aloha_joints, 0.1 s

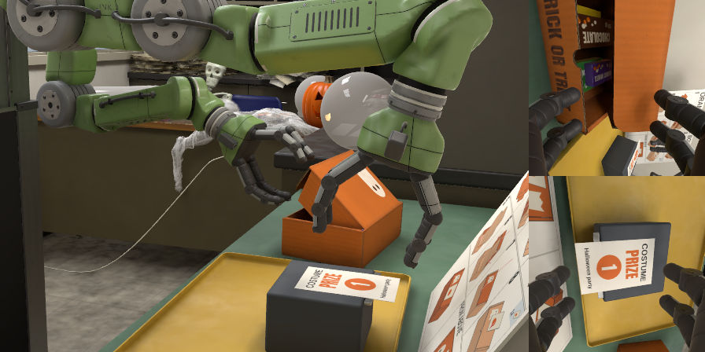R joints 6 46 29 22 59 -149 -124, 614 -255 142, -26 1 -97, -97 3 26, 92, tips 18 -54 147, 18 54 147, -18 54 147, -18 -54 147. L joints -16 -42 19 126 10 -48 -165, 450 100 123, 85 -22 -47, 46 -12 88, 73, tips 19 44 146, 18 -44 147, -18 -45 147, -18 44 147. Torso joints 696. Base. Camera 669 -995 369, -23 95 -22, 97 24 3
[-0.275, -0.739, 0.336, 2.200, 0.182, -0.837, -2.883, 0.58, 0.019, 0.044, 0.146, 0.018, -0.044, 0.147, -0.018, -0.045, 0.147, -0.018, 0.044, 0.147, 0.098, 0.806, 0.513, 0.391, 1.037, -2.592, -2.158, 0.73, 0.018, -0.054, 0.147, 0.018, 0.054, 0.147, -0.018, 0.054, 0.147, -0.018, -0.054, 0.147, 0.696, 0.000, 0.000, 0.000]

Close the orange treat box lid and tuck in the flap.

[-0.275, -0.658, 0.416, 2.155, 0.259, -1.082, -2.811, 0.58, 0.019, 0.044, 0.146, 0.018, -0.044, 0.147, -0.018, -0.045, 0.147, -0.018, 0.045, 0.147, 0.098, 0.812, 0.478, 0.410, 1.018, -2.569, -2.177, 0.73, 0.018, -0.054, 0.147, 0.018, 0.054, 0.147, -0.018, 0.053, 0.147, -0.018, -0.054, 0.147, 0.704, 0.000, 0.000, 0.000]
